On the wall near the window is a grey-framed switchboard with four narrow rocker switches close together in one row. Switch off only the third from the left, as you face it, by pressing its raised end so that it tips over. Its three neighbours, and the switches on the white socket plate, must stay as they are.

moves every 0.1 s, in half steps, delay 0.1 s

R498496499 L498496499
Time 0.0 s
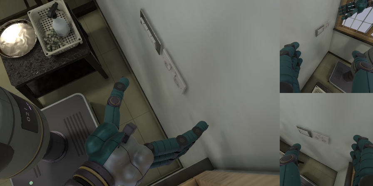C574 R508667285553550569580499439202t500381732i537616735m500616735r463616735e407531202 L415664404570549448445490417202t500620732i537383734m500383734r463383734e323536384

L498496499
hold
hold
R498498496
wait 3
Rt500512505i500494503m500494503r500494503
Rt500550516i500470511m500470511r500470511
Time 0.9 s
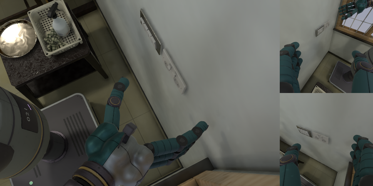C574 R508667285553550569580499439202t500381732i537616735m500616735r463616735e407531202 L415663404570549448445490417202t500620732i537383734m500383734r463383734e323536384

Rt500603513i500435516m500435516r500435516
Rt500642489i500417511m500417511r500417511
Rt500638461i500428503m500428503r500428503
Ri500460499m500460499r500460499
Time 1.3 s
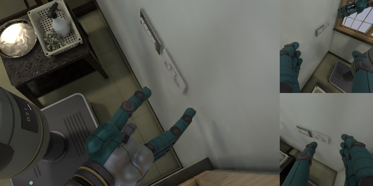C574 R508667285553550569580499439060t500470748i537559751m500559751r463559751e407531202 L415663404570549448445490417202t500620732i537383734m500383734r463383734e323536384

Rt500538478i500491500m500495500r500491500
Rt500518489i500500499m500480497r500500499
Rt500506494i500485486m500462484r500485486
Rt500488499i500488459m500460458r500488459
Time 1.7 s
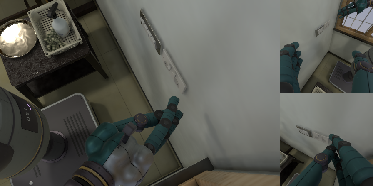C574 R508667285553550568580499439000t500530731i537523750m500550752r463523750e406531202 L415663404570549448445490417202t500620732i537383734m500383734r463383734e323536384

Rt500474499i500494434m500471431r500494434
Rt500471501i500513442m500477432r500513442
Rt500469509m500469442
Rt500486503m500488471
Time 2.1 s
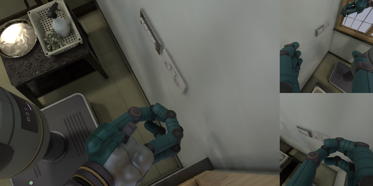C574 R508667285553550568579499439000t500514725i537508685m500534705r463508685e406530202 L415663404570549448445490417202t500620732i537383734m500383734r463383734e323536384

Rt500492501i500504496m500500494r500504496
Rt500498500i500501498m500501498r500501498
R495494506499498502500t500499501
R494488516495498503500t500500501
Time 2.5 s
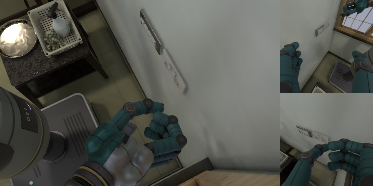C574 R508667285553550568580499439000t500499730i537518673m500520675r463518673e406531202 L415663404570549448445490417202t500620732i537383734m500383734r463383734e323536384

R489478535489498509500t500500501m500499499
R482470556484498513500
R479468566481498513500m500499499
R479472569483500511500
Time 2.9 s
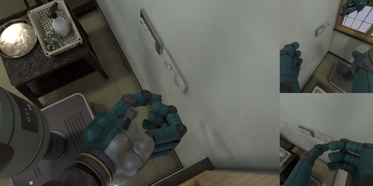C574 R506665292549557566581500441000t500499731i537518673m500520674r463518673e401529203 L416663403570549448445490417202t500620732i537383734m500383734r463383734e323536384

R481476563487502510500t500501501m500499500
R483482554492504506500m500499500
R487488544495504503500
R485494537496502505500
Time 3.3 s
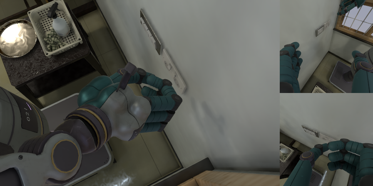C574 R502661305546567558579499439000t500499732i537518673m500519674r463518673e397528205 L415664404570549448445490417202t500620732i537383734m500383734r463383734e323536384

R485494534496502505500
R486494535497504503500
R485498540497506503500
R485502542499508502500
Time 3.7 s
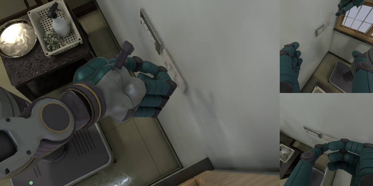C574 R499661313545570555577499437000t500500732i537518673m500518674r463518673e400528206 L415663404570549448445490417202t500620732i537383734m500383734r463383734e323536384

R484506544499508502500
R484510547500508500500
R480522551503510500500
R478528557504510498500
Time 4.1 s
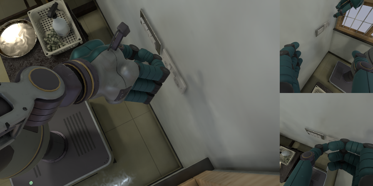C574 R497664322547572550574499432000t500500732i537518673m500518674r463518673e407528209 L415664404570549448445490417202t500620732i537383734m500383734r463383734e323536384

R475540560504512498500e583516551
R472554565504512495500
R470566564505512494500
R472572558507510495500
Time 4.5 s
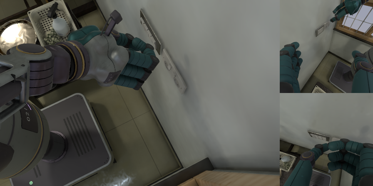C574 R493672334552571547567499426000t500500732i537518673m500518674r463518673e423532219 L415663404570549448445490417202t500620732i537383734m500383734r463383734e322536384

R476570550507508495500e602548593
R478568542507506495500e588548595
R479556532e572546579
R485542518503502497500
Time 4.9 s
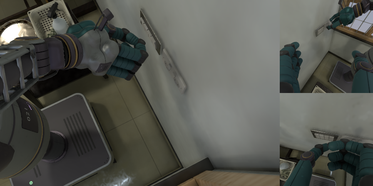C574 R489686346558567546562500422000t500500732i537518673m500518674r463518673e443541238 L416664404570549448445490417202t500620732i537383734m500383734r463383734e322536383

R492524506
hold
R498500496
hold
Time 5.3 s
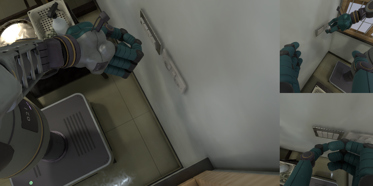C574 R487692349560566546561500421000t500500732i537518673m500518674r463518673e451546246 L415664404570549448445490417202t500620732i537383734m500383734r463383734e322535384

hold
hold
hold
R500496494
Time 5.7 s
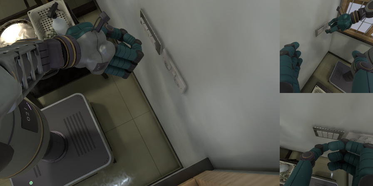C574 R487693349559566546562500421000t500500732i537518673m500518674r463518673e451546245 L415664404570549448445490417202t500620732i537383734m500383734r463383734e322536384

R498494493
hold
R498496496
hold
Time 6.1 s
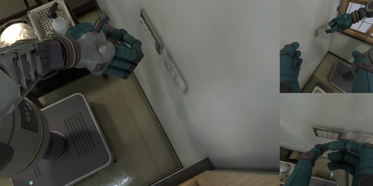C574 R487692348559566546562500421000t500500732i537518673m500518674r463518673e451545245 L415663404570549448445490417202t500620732i537383734m500383734r463383734e323536384

hold
R516498500
R531500503
R545500506
R543500508
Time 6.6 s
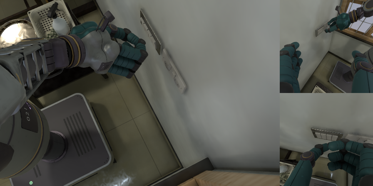C574 R491693349560566546561500421000t500500732i537518673m500518674r463518673e452546245 L415663404570549448445490417202t500620732i537383734m500383734r463383734e323536384

R535498508
R526496506
R517496504
R513496503
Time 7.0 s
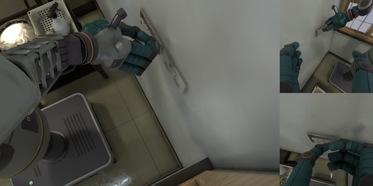C574 R498693352559566546562500421000t500500732i537518673m500518674r463518673e453548244 L415664404570549448445490417202t500620732i537383734m500383734r463383734e322536384

R509496502
R507496501
hold
hold
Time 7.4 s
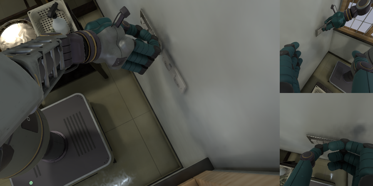C574 R499693352559566546562500421000t500500732i537518673m500518674r463518673e454548245 L415663404570549448445490417202t500620732i537383734m500383734r463383734e322536384

R488494490
R469488481500502500500
R445468472499506502500
R432444466496510505500
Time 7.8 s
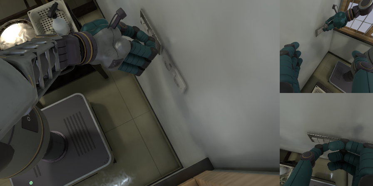C574 R496692350559566546561500421000t500500732i537518673m500518674r463518673e452547244 L416664404570549448445490417202t500620732i537383734m500383734r463383734e323536384

R426424467494512508500 L495496496
R429420469492514509500
R444434477494512508500
R463454482495508506500
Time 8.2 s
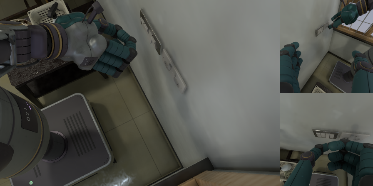C574 R482678344560570539554500416000t500500732i537518673m500518674r463518673e435535238 L415663404570549447445490417202t500620732i537383734m500383734r463383734e323536384

R482476490
hold
hold
hold
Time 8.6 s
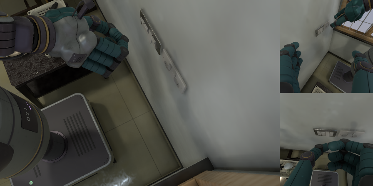C574 R479674342560572536552500414000t500500732i537518673m500518674r463518673e427531234 L415664404570549448445490417202t500620732i537383734m500383734r463383734e323536384

hold
hold
R498496496
hold
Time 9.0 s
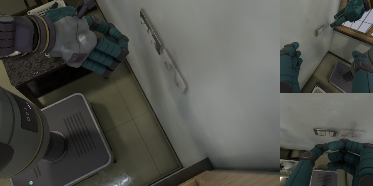C574 R478674342560572536552500415000t500500732i537518673m500518674r463518673e427531234 L415664404570549448445490417202t500620732i537383734m500383734r463383734e323536384

hold
hold
R498496496
hold
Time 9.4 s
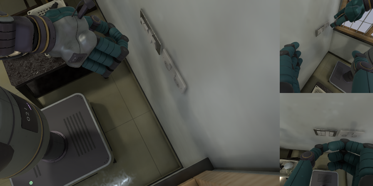C574 R478674342560572536552500415000t500500732i537518673m500518674r463518673e427531234 L415664404570549448445490417202t500620732i537383734m500383734r463383734e323536384

hold
hold
hold
hold
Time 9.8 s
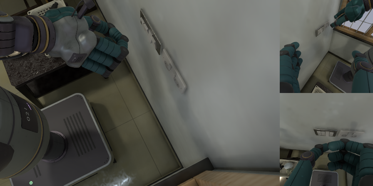C574 R478674342560572536552500415000t500500732i537518673m500518674r463518673e427531234 L415664404570549448445490417202t500620732i537383734m500383734r463383734e323536384

done
